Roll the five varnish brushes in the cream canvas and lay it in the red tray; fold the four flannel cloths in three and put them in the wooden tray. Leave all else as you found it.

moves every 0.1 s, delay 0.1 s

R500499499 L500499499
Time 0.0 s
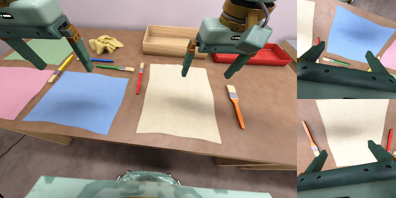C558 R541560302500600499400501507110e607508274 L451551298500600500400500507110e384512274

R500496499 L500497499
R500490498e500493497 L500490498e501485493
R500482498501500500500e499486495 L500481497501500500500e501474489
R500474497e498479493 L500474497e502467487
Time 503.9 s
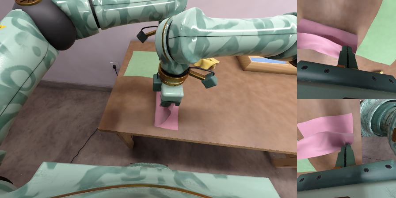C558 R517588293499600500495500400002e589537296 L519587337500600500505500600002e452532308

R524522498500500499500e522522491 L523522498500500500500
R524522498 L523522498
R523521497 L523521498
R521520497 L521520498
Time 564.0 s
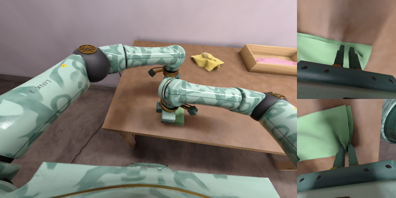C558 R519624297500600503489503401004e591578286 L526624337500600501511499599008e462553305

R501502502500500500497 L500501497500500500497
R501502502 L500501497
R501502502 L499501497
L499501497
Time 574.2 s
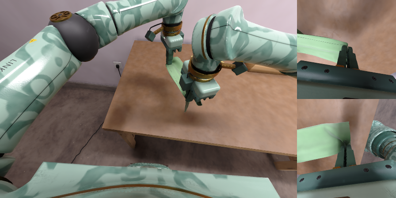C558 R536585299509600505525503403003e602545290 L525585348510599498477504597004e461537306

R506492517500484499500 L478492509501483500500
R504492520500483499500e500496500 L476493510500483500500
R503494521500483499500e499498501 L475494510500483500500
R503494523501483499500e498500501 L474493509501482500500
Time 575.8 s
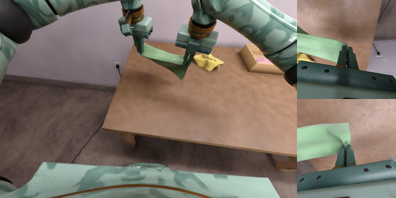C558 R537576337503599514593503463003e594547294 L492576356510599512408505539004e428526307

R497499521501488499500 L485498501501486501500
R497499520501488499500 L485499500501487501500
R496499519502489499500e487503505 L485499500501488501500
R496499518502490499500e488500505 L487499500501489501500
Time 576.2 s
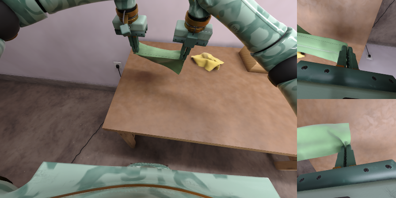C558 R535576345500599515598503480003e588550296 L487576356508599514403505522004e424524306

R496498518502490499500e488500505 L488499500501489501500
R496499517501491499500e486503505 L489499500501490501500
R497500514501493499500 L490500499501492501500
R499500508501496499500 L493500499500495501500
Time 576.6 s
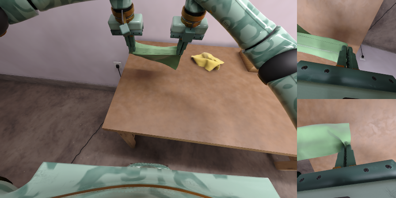C558 R532575351498599516600504492003e584550298 L484575356506598516401504510004e422523305

hold
hold
R503500500
hold
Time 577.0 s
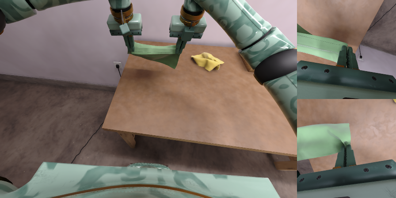C558 R532575353497599517600504495003e582551298 L483575356506599516400504507004e421522304

B500498500
B501493499
B502487499
B503480499
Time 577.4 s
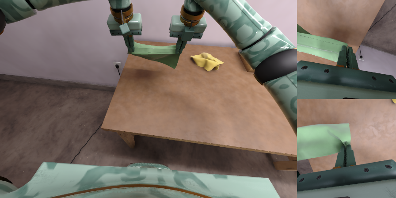C558 R532575353497599517600504495003e582551298 L483575356506598516400505507004e421522304

B504473498
B504467498
B505461498
B506455497
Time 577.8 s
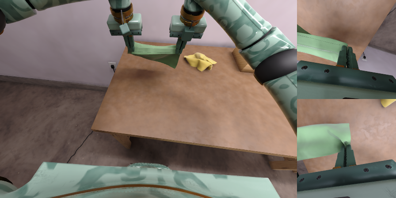C558 R532575353497599517600504495003e583551298 L483575356506598516400505507004e421522304

B507450497
B507444496
B508440496
B509436496
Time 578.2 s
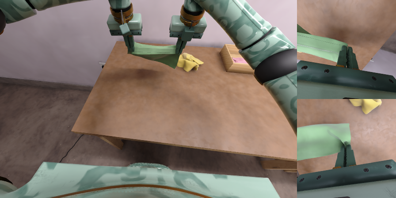C558 R532575353497599517600504495003e579551298 L483575356506599516400505507004e418522304

B509433496
B509430495
B509428495
B510426495
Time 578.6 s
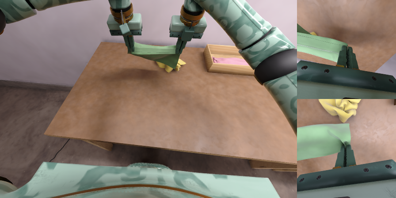C558 R532575353497599517600504495003e578551298 L483575356506599516400505507004e417522304

B510424495
B510424495
B510424495
B510425495
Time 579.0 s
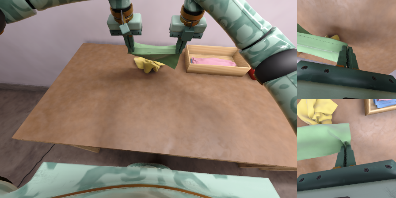C558 R532575353497599517600504495003e582551298 L483575356506599516400504507004e421522304

B510426496
B510428496
B509431496
B508434495
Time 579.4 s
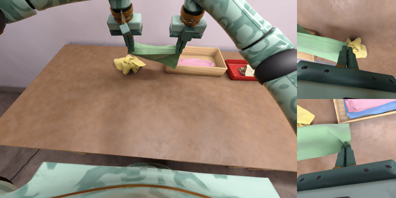C558 R532575353497599517600504495003e582551298 L483575356506599516400504507004e421522304

B508438496
B508442496
B507447496
B507451497
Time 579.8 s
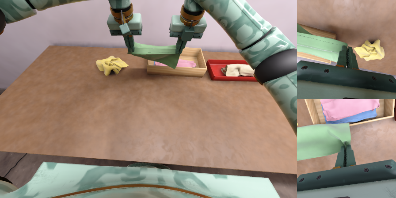C558 R532575353497599517600504495003e579551298 L483575356506599516400504507004e418522304

B506457498
B505463498
B504469498
B503475498
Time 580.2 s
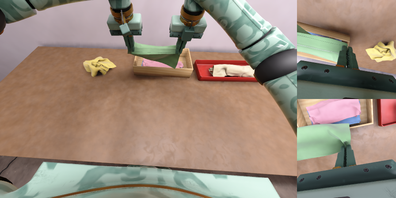C558 R532575353497599517600504495003e582551298 L483575356506599516400504507004e421522304

B502481498
B502488499
hold
hold
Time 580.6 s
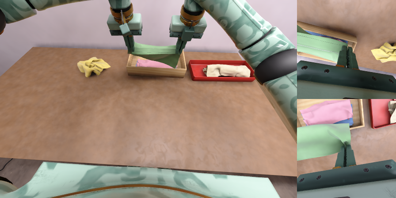C558 R532575353497599517600504495003e582551298 L483575356505599516400504507004e421522304

hold
hold
hold
hold
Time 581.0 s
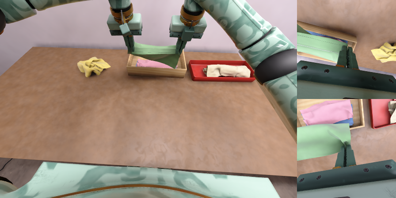C558 R532575353497599517600504495003e582551298 L483575356506599516400504507004e421522304

hold
R500499499500500500500 L500499499500500500500
hold
hold
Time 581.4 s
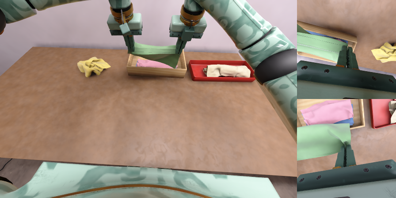C558 R532575352496599517600504496003e582551298 L484575356506598516400505507004e421522304

hold
hold
hold
hold
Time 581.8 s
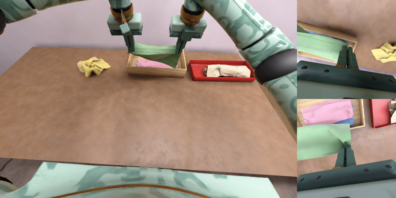C558 R532575352497599517600504495003e582551298 L484575356506599516400505507004e421522304

hold
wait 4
R503500505501501499500 L501500505501500501500
R505500511502502498500 L503500511502500501500
R507500514503502498500 L505501514503500501500
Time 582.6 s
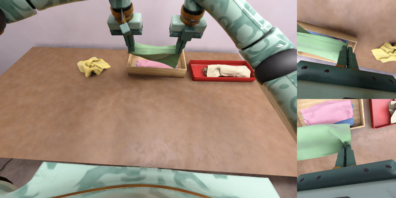C558 R532575354497598517600504495003e581551298 L484575357506598517400504508004e423522305

R507500515503502498500 L505501515503500501500
R507500516503501499500 L505501517503500500500
R507500518504500499500 L505501518503500500500
R507501519504500499500 L504501519504500500500
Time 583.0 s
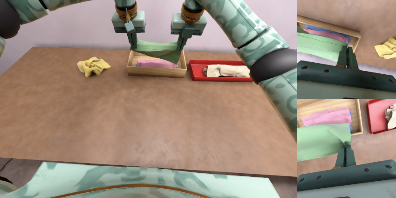C558 R535575360499598521600503494003e578552299 L487575364506598520400504508004e428524307

R506501519504501499500 L504501519504500500500
R506500520504501499500 L503501520504500500500
R505500521505501499500 L502501521504500501500
R505501523505500499500 L502502523505500501500
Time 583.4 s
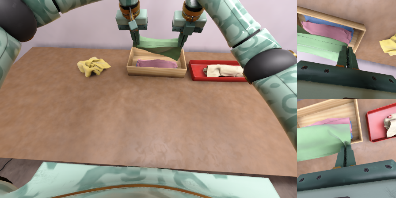C558 R537575369499597525600503493003e574552300 L489575372506597525400504509004e435527308

R504503524505500499500 L501504524505500500500
R504505525506501499500 L500506524505500500500
R503507525506501499500 L500508525506499500500
R503509523506500499500 L500511523506499500500
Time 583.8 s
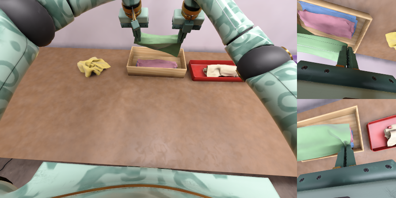C558 R538577379499595532600503493003e569550301 L490577382507595531401504509004e442531308

R503511521506500499500 L499512521506500500500
R503514519506501499500 L499515519505500501500
R503517517506501499500 L499518517505499501500
R503521514505500499500 L500522513505499500500
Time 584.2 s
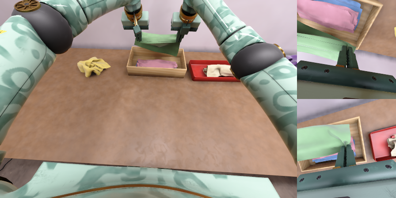C558 R538582387500592538600503494003e565550301 L491582391507592538401504510004e450536308

R502523509504500499500 L499524510504500500500
R501524504 L498525504
R502524498 L498524498
R501520490498501499500 L497520490498500501500
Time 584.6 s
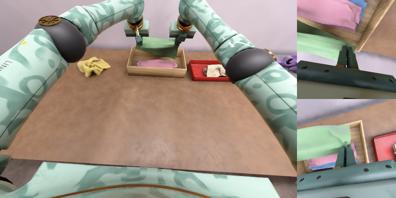C558 R538592391500591542600503494003e565555300 L491592394508591541401504510004e450541308

R500516482495501500500 L496516483496500501500
R500514480494500500500 L497514481494499501500e487500500
R501515482493500500500 L497515482493499501500
R501517485493501500500 L497516485493500501500
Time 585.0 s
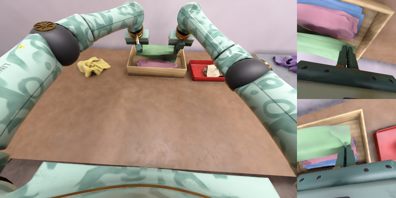C558 R538599384500593537600503494003e568560299 L491599388507593536400504509004e445542309

R501518487493501500500 L497518486493500501500
R501518488494500500500 L497518488494500501500
R501518490494500499500 L498518490494500501500
R501517492495501499500 L498518492494500501500
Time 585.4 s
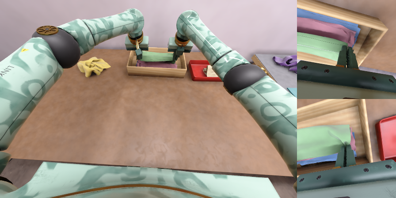C558 R538606380499596528600503494003e567563298 L490606383506596527401504509004e445546309

R501517493495501500500 L498517493495499501500
R501516494495500500500 L498516493495500501500
R501513495495500500500 L498514494496500501500
R501508496 L497509496497500501500
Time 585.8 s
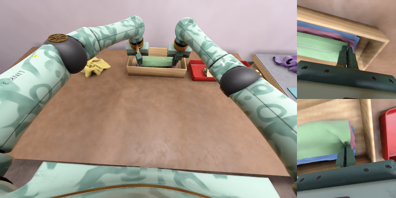C558 R537613377498598521600503493003e564564298 L490612381506598520400504509004e449550308

hold
hold
hold
R501504499499500499500 L499505499499500501500
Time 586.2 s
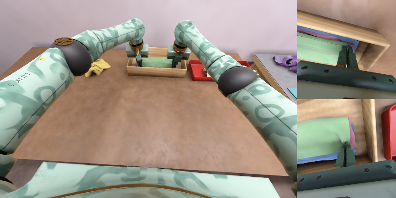C558 R537614377498598519600503493003e564564298 L490614380506598519400504509004e450550308

R502508499498500499515 L499509499498500501514
R505507499 L495508499
R509503499500501499530 L491503499500499500526
R509499498 L489499500
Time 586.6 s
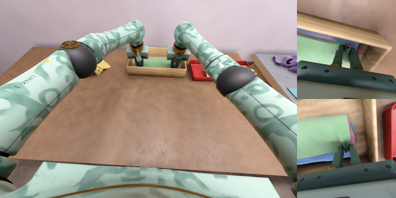C558 R538617376499598517600503493033e564564298 L488617380505598517400504509033e451552307

R509497498 L491497500500500500500
R506493499 L495493499
R503486498 L497486498
R501475497 L498475498
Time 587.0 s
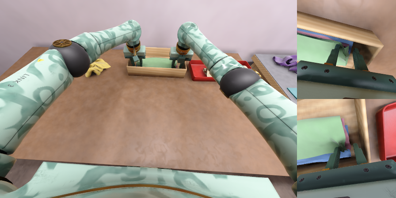C558 R542615376499598518600502493036e567564298 L485615380505598517400504508036e446550308

R501469496 L499469497
R501477498 L499477497
R500491499 Le496491501
L500499500500500500500
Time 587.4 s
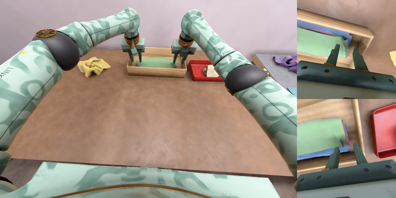C558 R542605375499598518600502493036e569562298 L485606379505598517400504508036e443546309

L500499500
hold
hold
R500488497500500500497 L500488498500500500497
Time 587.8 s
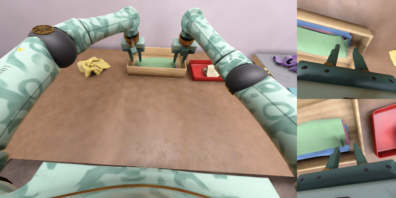C558 R542605375499598518600502493036e569562298 L485605379505598517400504508036e443544309

R500476496500500500496 L500476496
R500468495 L500468495
R499471494 L500470495
R500482497 L500481497
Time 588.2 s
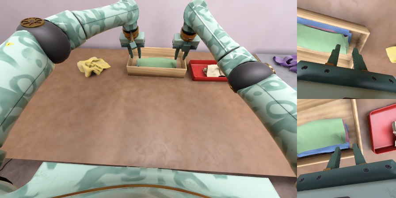C558 R542597374499598518600502493032e570560299 L485597378505598517400504508033e440540309

hold
hold
hold
hold
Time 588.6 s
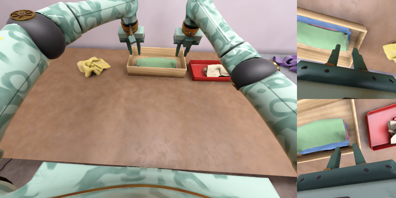C558 R542593373499598517600502493032e571558299 L485593377505598517400504508033e439537309

L500499499 B500504500
R500499499 B500512499
B499522499
B499531499
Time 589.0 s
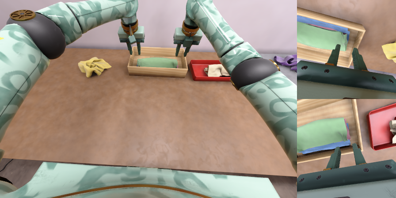C558 R542593373499598517600502493032e571558299 L485593377505598517400503508033e440537309

B498539498
B498546497
B498553497
B498558497
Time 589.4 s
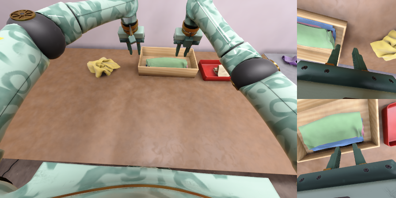C558 R542593373499598517600502493032e570558299 L485593377505598517400503508033e439537309

B498562497
B498565497
B498567497
B497568496
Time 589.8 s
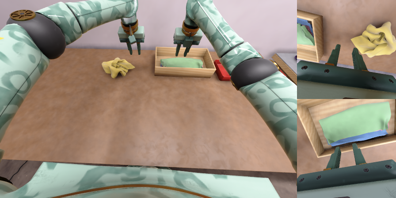C558 R542593373499598517600502493032e571558299 L485593377505598517400504508033e439537309

B497567496
B498564497
B498560497
B498555497
